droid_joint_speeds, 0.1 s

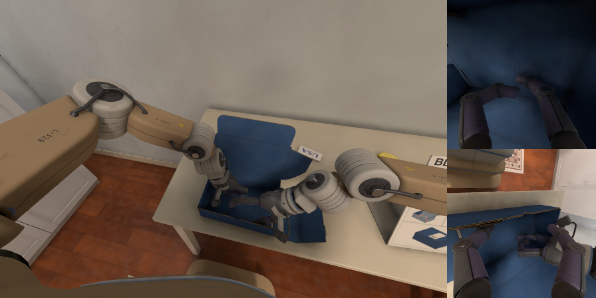R joints 74 27 -92 116 -51 -14 80, 315 -8 876, -1 59 -81, 4 81 59, 95, tips 0 -56 146, 0 55 147. L joints 87 10 -117 93 -44 -11 78, 405 49 795, 13 -28 -95, 4 96 -28, 0, tips 0 -3 144, 0 -11 108. Torso joints 504. Base. Camera 119 17 1373, 65 15 -75, 22 -98 0

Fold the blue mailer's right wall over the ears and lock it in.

[0.05, 0.18, 0.05, -0.20, 0.00, 0.29, -0.26, 0.26, 0.000, 0.000, 0.000, 0.000, 0.000, 0.000, 0.00, 0.00, 0.00, 0.00, 0.00, 0.00, 0.00, 0.96, 0.000, 0.013, 0.003, 0.000, 0.000, 0.000, 0.000, 0.000, 0.000, 0.00]
